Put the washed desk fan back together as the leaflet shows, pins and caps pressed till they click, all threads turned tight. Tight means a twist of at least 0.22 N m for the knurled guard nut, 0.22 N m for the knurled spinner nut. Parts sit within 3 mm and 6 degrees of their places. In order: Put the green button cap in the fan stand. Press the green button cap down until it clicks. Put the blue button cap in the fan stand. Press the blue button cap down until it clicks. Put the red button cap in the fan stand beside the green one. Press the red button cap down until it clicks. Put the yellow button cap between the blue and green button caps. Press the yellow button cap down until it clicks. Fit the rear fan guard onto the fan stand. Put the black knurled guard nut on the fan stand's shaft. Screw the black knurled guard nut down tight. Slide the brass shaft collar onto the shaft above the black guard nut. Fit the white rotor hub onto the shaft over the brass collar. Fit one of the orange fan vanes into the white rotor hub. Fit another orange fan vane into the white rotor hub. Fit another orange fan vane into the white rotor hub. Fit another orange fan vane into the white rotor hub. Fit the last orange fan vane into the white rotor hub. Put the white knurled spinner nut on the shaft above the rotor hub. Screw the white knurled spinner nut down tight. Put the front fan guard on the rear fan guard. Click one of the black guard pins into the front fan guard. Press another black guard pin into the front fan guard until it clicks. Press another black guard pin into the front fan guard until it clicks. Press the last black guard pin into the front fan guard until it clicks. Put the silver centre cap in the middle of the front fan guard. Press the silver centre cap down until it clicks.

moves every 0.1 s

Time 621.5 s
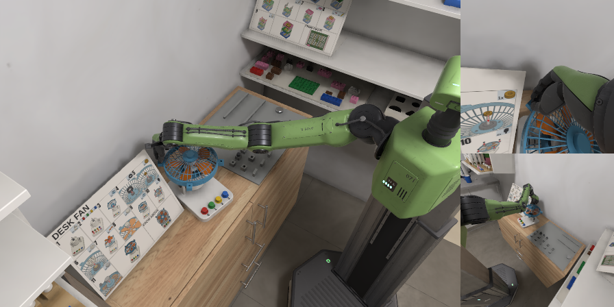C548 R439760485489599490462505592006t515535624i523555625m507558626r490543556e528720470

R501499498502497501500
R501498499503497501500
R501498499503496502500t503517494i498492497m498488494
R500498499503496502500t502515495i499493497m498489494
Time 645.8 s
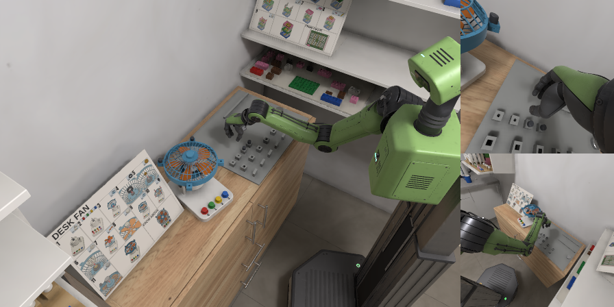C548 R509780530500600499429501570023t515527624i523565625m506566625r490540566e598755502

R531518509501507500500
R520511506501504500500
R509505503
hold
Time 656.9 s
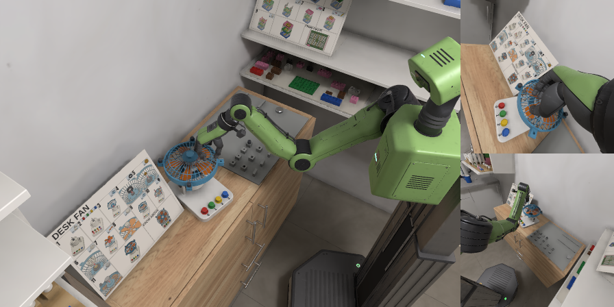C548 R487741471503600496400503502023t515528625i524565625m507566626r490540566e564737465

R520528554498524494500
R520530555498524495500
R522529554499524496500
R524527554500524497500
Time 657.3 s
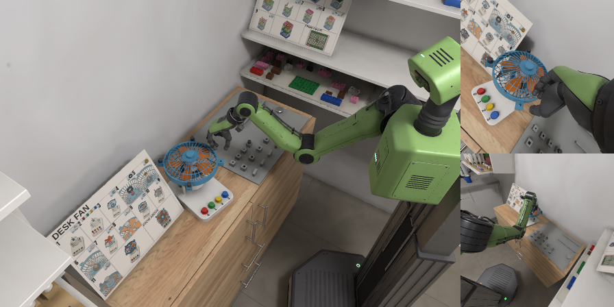C548 R496753493508599491407510536023t515528625i524565625m507566626r490540566e572745479

R527524554501524498500
R529522554502523498500
R531519553502523499500
R532517553503523500500
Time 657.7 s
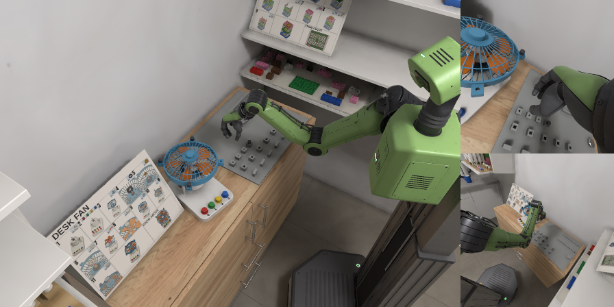C548 R507761512506599491423511562023t515528625i524565625m507566626r490540566e584750494

R533514553504523501500
R534514552505522501500
R533521548506519502500
R529529542506515503500
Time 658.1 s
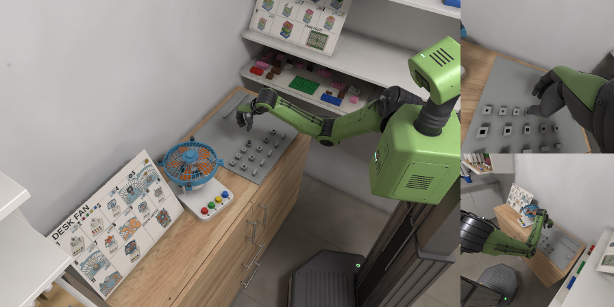C548 R522770536501600497448503585023t515528625i524565625m507566626r490540566e599752507

R522538530
R514542518503501501500
R508535508502498501500
R504523502501498500500
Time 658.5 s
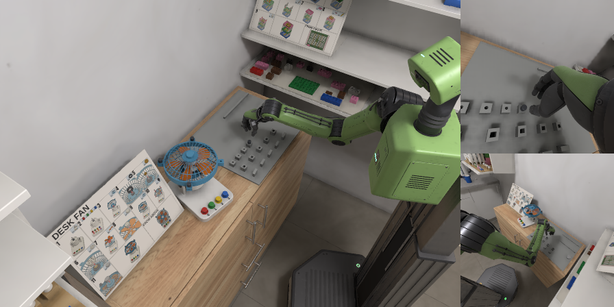C548 R527784543500600500451500587023t515528625i524565625m507566626r490540566e611754510

R501511500500498500500
hold
hold
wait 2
R499504498500499500500t500498500i499502500m500502500
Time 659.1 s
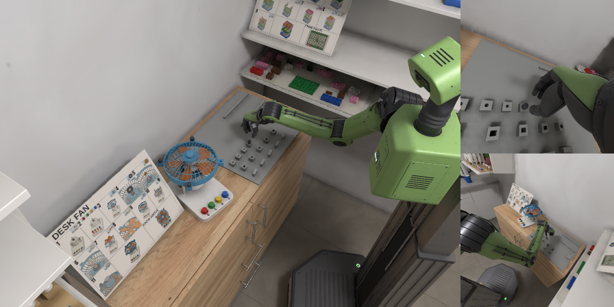C548 R527787543500600500449500586023t515528625i524565625m507566626r490540566e612755510

R498510497500497500500
R498515497500497500500
R498516499500497500500i500501500
R499516499500497500500
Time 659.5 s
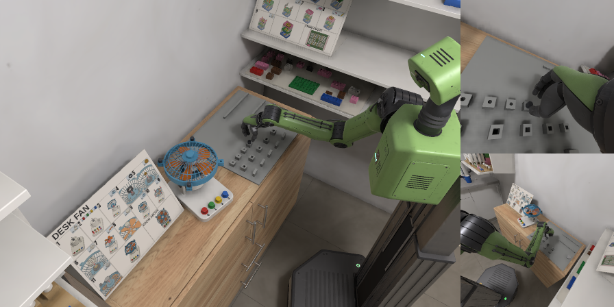C548 R527792542500600500446500584027t515526625i523567625m507568626r490540566e613756508

R500515499500497500500
R500513499500498500500
R500511500500498500500
hold
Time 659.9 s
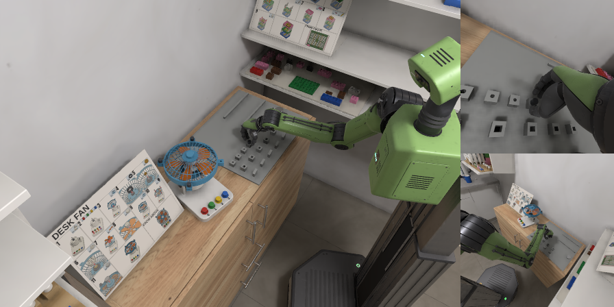C548 R527797542500600500443500582027t515526625i523568625m507568626r490540566e614757507

hold
hold
R500500500t500507500i500495500m500494500
hold
Ri500495500m500494500
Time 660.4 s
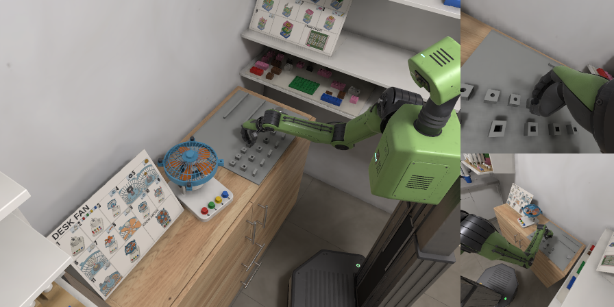C548 R527798542500600500442500582019t515530625i524564625m507564626r490540566e614757507

Rt500506500i500495500m500494500
Rt500505500i500495500m500499499
Ri500495500
Rt500500499i500495500
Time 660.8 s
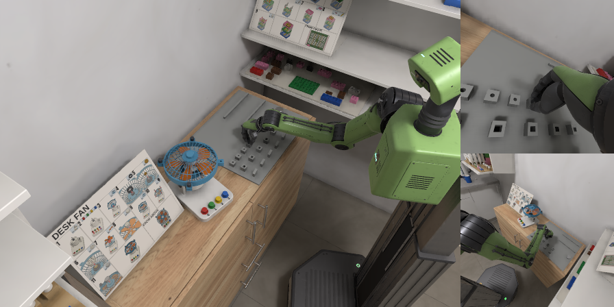C548 R527798542500600500442500582011t515534625i524559626m507562625r490540566e614757507

Rt501507498i500498499m499496499
Rt502515495i499495498m499492498r500500498
Rt502518494i498494497m499491497r500500497
R500497500t502514495m500495498
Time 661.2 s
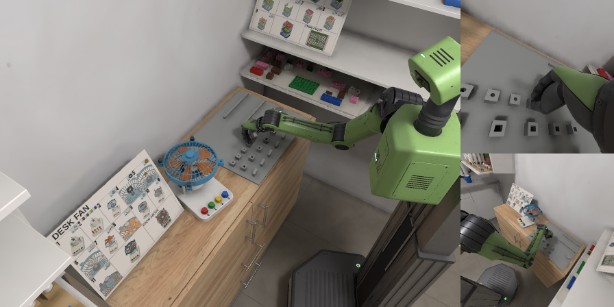C548 R527798542500600500442500582008t515536624i524558625m506559625r490540565e614757507

R500491500500501500500t502515495i498493497m500494497r500500497
R499483500500503500500i499492497r500500497
R498475500500504500500
R496465496500504500500r500500497
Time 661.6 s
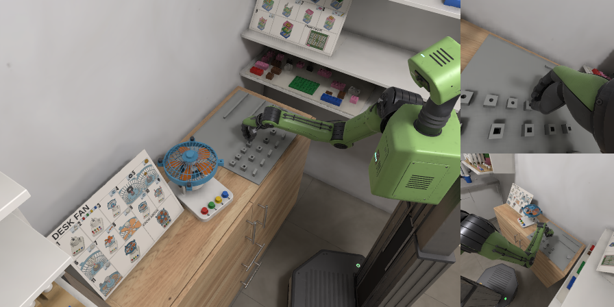C548 R526792542500600500445500584007t515537624i524558625m506559625r490540561e613756508

R493455490499503499500
R487453480498498498500r500501497
R480459467497491498500t502517494i498491497m500493497
R475469457497484498500t501514495i498492497r500501498
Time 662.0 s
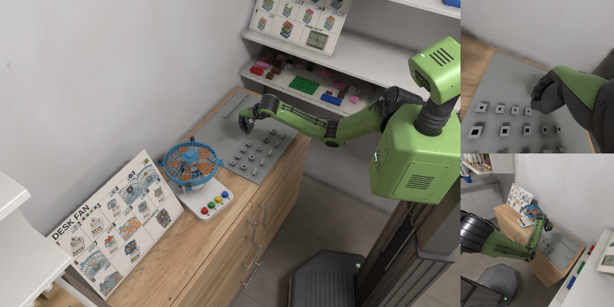C548 R522775536501600498445502583007t515537624i524558625m506559625r490541558e603754506

R471478452497480498500r500501498
R470482449498477499500
R470482448498476500500r499501499
R472480448499476501500
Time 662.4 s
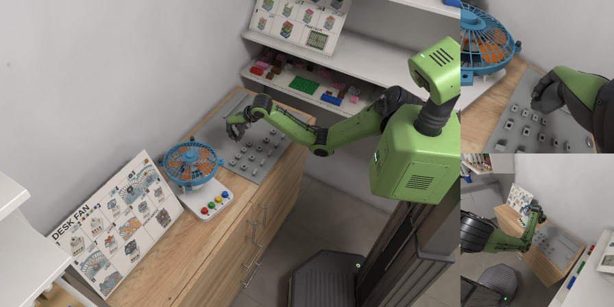C548 R509765513504600496420506560007t515537624i524558625m507559625r490542556e589753494

R473477448500476502500
R476476450501476502500
R479477452502477503500
R483483459502481503500
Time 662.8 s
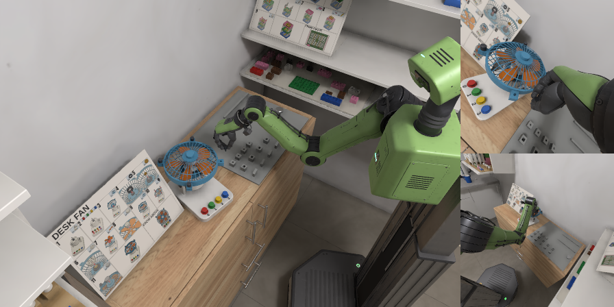C548 R500756495503600498405504532007t515537624i524558625m507559625r489543555e579750480

R488492470501487503500
R493502482501492502500
R497510492
R500510498
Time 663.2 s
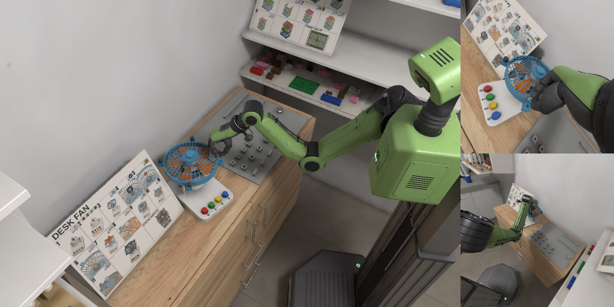C548 R495755484500600500401500515007t515537624i524558625m507559625r489543555e577750474

R501506500
hold
hold
hold
R501501500499501501500
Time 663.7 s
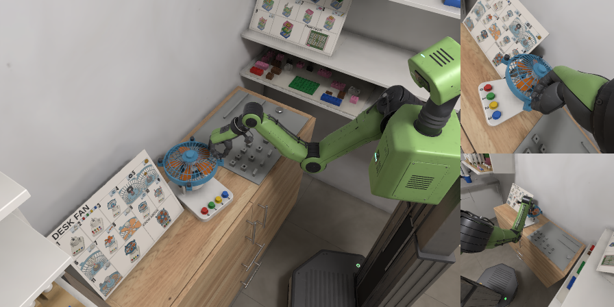C548 R495756484500600500401500515007t515537624i524558625m507559625r489543555e578751474

R502503500499502503500
R502505500
R501506500
R500505499
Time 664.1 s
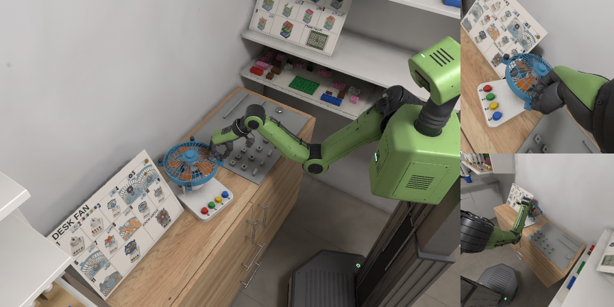C548 R496758484497600499401497517007t515537624i524558625m507559625r489543555e580752474

R500505499
R500504499
R500504499
R500504499
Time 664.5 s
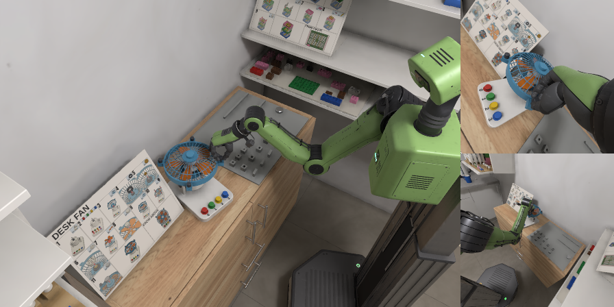C548 R496759484497600499401497517007t515537624i524558625m507559625r489543555e581753473

R500505500t502515495m499492496
R500505500t503517494i498491497m499491496
R500505500t503519493m499490496
Rt503520492i498490496
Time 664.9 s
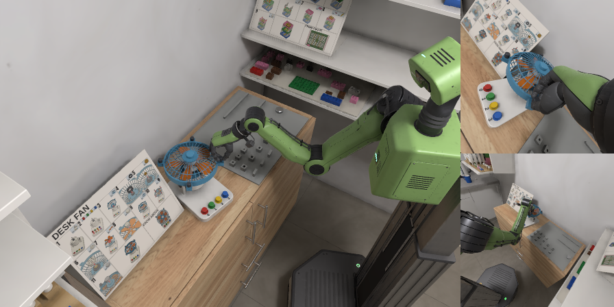C548 R496760484496600499401497517007t515537624i524558625m506559624r489543555e581753473

hold
hold
R501505500
R501504499
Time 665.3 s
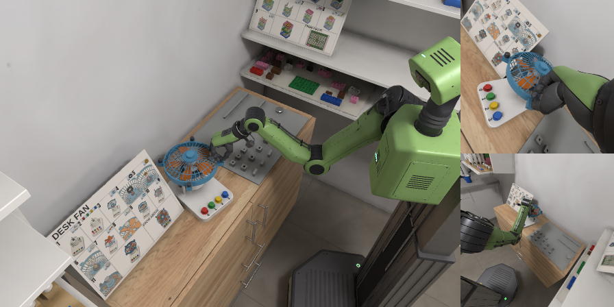C548 R496760484496600499401497517006t515537624i524558625m505559624r489543555e581753473

R502504500
hold
R501504501
R500504501
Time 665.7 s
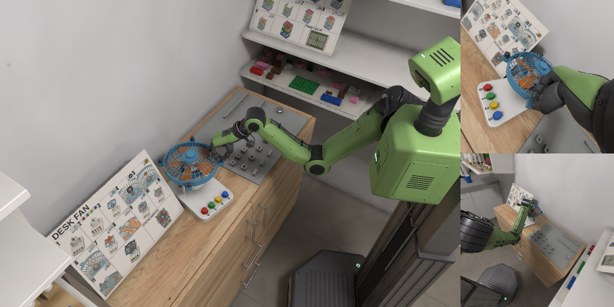C548 R496760484496600499401496517006t515537624i524558625m505559625r489543555e581753474

hold
R500504500
hold
hold
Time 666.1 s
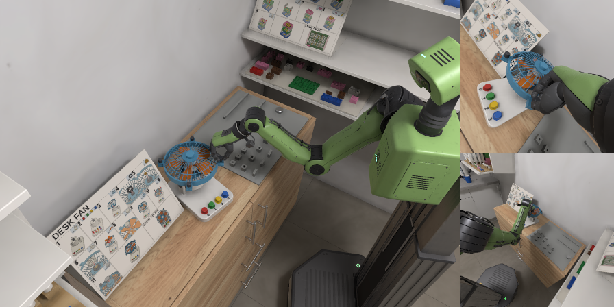C548 R496760484496600499401497517006t515537624i524558625m505559625r489543555e581753474

R500502500t502519493i498489496m500490495
R500500500
R500499500
R500498500
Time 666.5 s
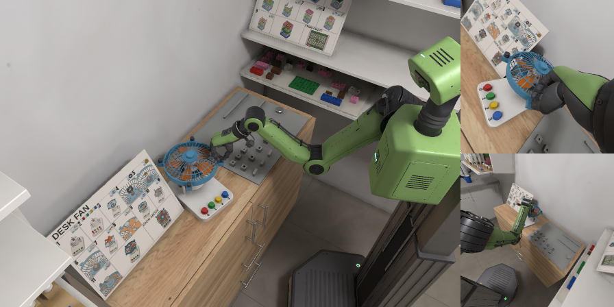C548 R496760484497600499401497517006t515537624i524558625m506559624r489543555e581753474

hold
R500500500t501513496i498493498m500493497
R500501500
R500502500
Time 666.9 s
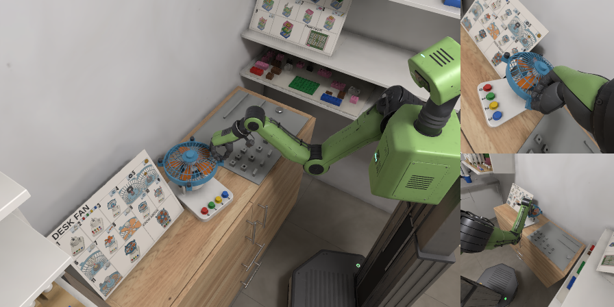C548 R496759484497600499401497517007t515537624i524558625m506559624r489543555e581753474

R500503500
R501503500t501516494i499491496m500492496
R501504500t501518493i498490496m500491495
Rt502520492i498490496m500490495
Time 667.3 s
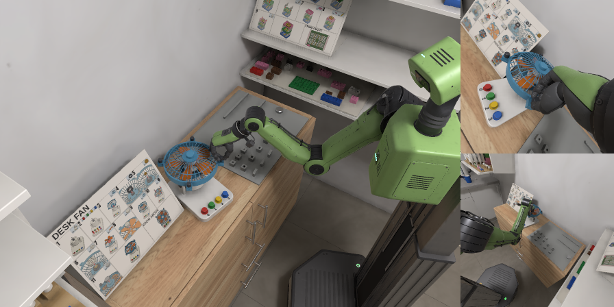C548 R496760484497600499401497517006t514537624i524557625m506559624r489543555e581753474

R500504500
R500504500
hold
hold
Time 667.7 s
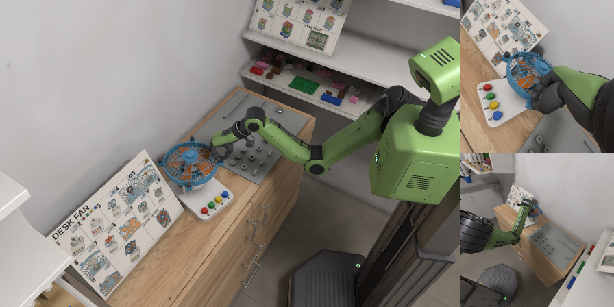C548 R496760484497600499401497517006t514537624i524557625m506559624r489543555e581753474

R500505500
R500506499
R501507499
R501508499
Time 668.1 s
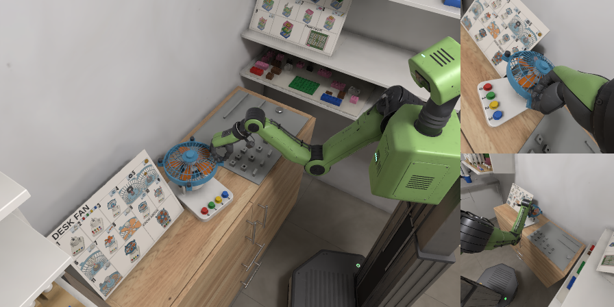C548 R496761484496600499401497517006t514537624i524557625m506559624r489543555e582754473

hold
hold
R501507500t503522491i498489495m499488494
R501510499t503523491i498488495m499487494
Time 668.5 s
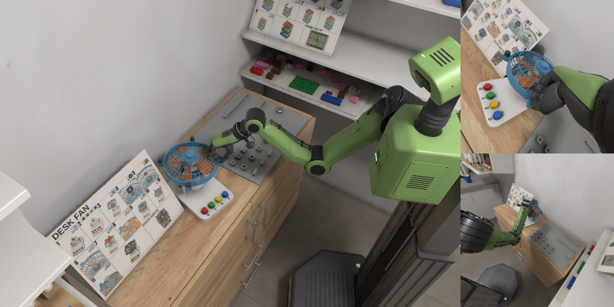C548 R496762484496600499402496517006t514537624i524557624m506559624r489543555e582754473

R501512499
R501513499i497489496
R501514500
R501516500
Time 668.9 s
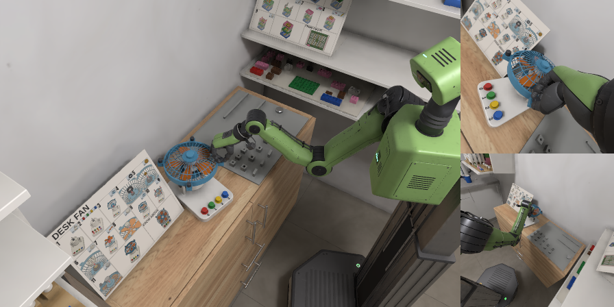C548 R496762484495600499402495517005t514537624i524557624m505558623r489543555e583754473

R501517500t504525489i498490496m500490496
R501517500
hold
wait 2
R500512500t502513495i498495498m500495498
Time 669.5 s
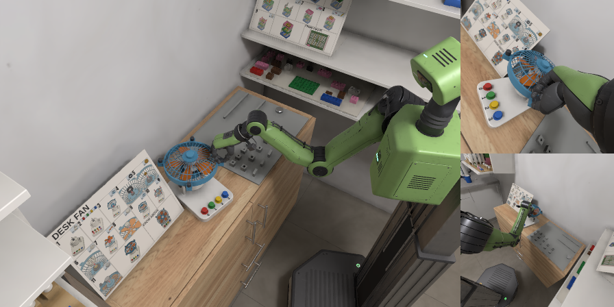C548 R496763484494600500402494517005t514538624i524557624m506558624r489543555e584755473

R499507500t500501500i500500501m500499500
R499503501t500498500i500501500m500501500
R499499501t500498500i500503500m500502500
R499498501m500502500
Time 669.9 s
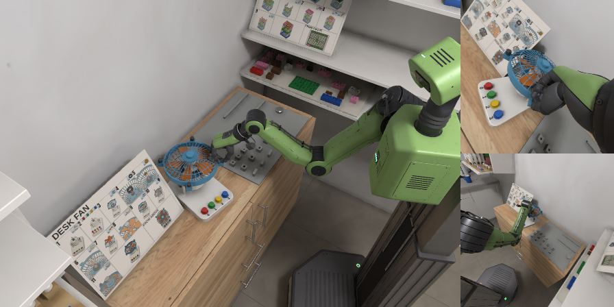C548 R496762484497600499401497517008t514535624i525558624m505559624r489543555e583754473

R500496500
R500493500
R501491500
R501488500i500499500m500500499
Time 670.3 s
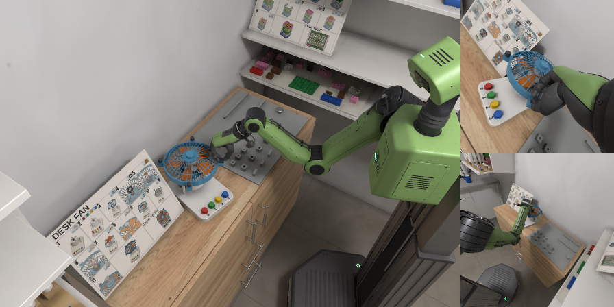C548 R496761484497600499401497517011t514535624i524561624m505561624r489543555e581753473

R501487500
R500492500t501497500m501499500r500498505
R500498500i500501500m501500501r501497506
Ri499501501r501498508
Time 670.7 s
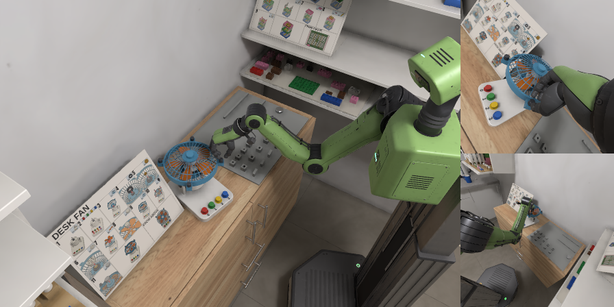C548 R497757484497600499401497517012t515533624i524560624m506561624r490541559e580752474

Rm500501501r500500506
R501499500t500494501i499506501m500506501
R502494500t500486501i500514500m500514501r500500502
R504490503499502499500t500483500i500517500m500517500
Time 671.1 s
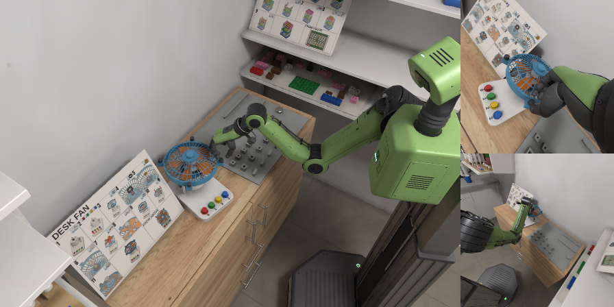C548 R497756484497600499401497517025t515527625i523567626m506567625r490540565e580752474

R507493512498508497500
R510503522496514494500
R510519535494521491500
R509531545494526490500
